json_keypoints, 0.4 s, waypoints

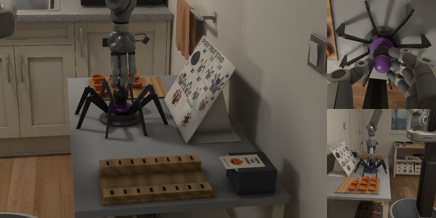R 515 12 157, 0 0 -100, 6 -100 0, 37, tips 0 -29 176, 30 24 177, 0 31 179, -30 24 178. Base. Camera 263 -1825 781, 20 91 -37, 98 -21 3
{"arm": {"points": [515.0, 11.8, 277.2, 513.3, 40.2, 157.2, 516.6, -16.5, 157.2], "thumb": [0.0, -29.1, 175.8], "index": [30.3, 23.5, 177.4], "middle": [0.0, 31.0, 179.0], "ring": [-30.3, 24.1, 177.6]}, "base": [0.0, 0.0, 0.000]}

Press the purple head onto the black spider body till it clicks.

{"arm": {"points": [515.1, 13.7, 277.0, 513.9, 33.6, 157.0, 516.2, -6.1, 157.0], "thumb": [0.0, -3.2, 165.3], "index": [30.3, 12.3, 173.7], "middle": [0.0, 10.1, 172.7], "ring": [-30.3, 12.9, 173.3]}, "base": [0.2, 0.0, 0.000]}
